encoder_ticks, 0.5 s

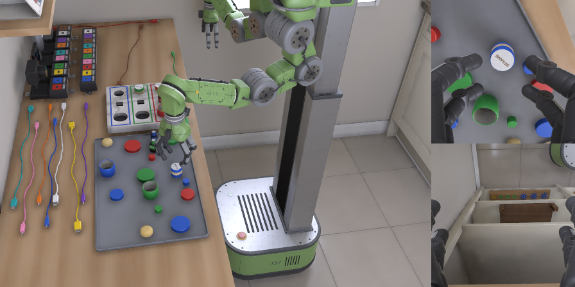R joints 73 -29 73 65 127 139 -36, 188 -542 -4, 0 0 -100, 0 100 0, 126, tips 18 -74 147, 18 74 147, -18 74 147, -18 -74 147. L joints 20 -27 95 45 62 -150 6, 444 333 87, 0 0 -100, -82 57 0, 44, tips 18 30 147, 18 -30 147, -18 -30 147, -18 30 147. Torso joints 724. Base. Camera 551 1483 1157, -15 -74 -66, -98 17 3
2876,1714,2879,2782,3492,3627,1640,126,18,-74,147,18,74,147,-18,74,147,-18,-74,147,2281,1739,3134,2561,2748,345,2119,44,18,30,147,18,-30,147,-18,-30,147,-18,30,147,724,0,0,2048

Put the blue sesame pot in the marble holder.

2876,1700,2911,2761,3498,3619,1646,126,18,-74,147,18,74,147,-18,74,147,-18,-74,147,2282,1755,3071,2612,2762,330,2077,44,18,30,147,18,-30,147,-18,-31,147,-18,30,147,720,0,0,2048
